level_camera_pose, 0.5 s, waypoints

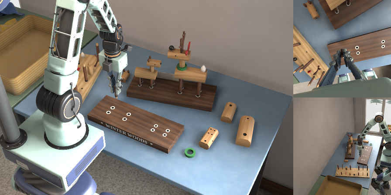R -149 1086 1228, -1 100 0, 86 1 -50, 10. Base. Camera 1208, -1 68 73, 100 2 0
R463772557499600500586501450010 B500500500

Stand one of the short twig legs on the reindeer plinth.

R502773528499600500587500450000
